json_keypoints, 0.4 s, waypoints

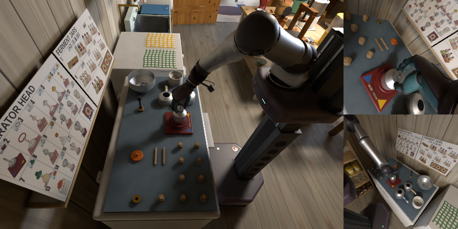R 486 -8 140, 2 1 -100, 87 49 2, 33, tips 15 21 124, 24 70 125, 6 69 126, -10 42 56, -22 42 51. Base. Camera 562 585 801, -4 -64 -77, -100 1 4
{"arm": {"points": [483.2, -9.0, 260.3, 462.6, -21.0, 139.7, 509.1, 5.0, 140.9], "thumb": [15.5, 21.1, 124.4], "index": [23.9, 69.8, 125.2], "middle": [6.3, 68.8, 125.7], "ring": [-10.1, 42.3, 55.9], "little": [-22.1, 41.9, 50.7]}, "base": [0.0, 0.0, 0.000]}

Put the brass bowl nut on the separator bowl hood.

{"arm": {"points": [483.9, -9.3, 280.3, 455.9, -24.8, 159.6, 515.8, 8.7, 161.0], "thumb": [15.4, 15.2, 124.5], "index": [23.9, 78.5, 125.3], "middle": [6.3, 79.5, 125.9], "ring": [-10.0, 39.9, 61.6], "little": [-21.0, 39.5, 54.9]}, "base": [0.5, -0.7, 0.000]}
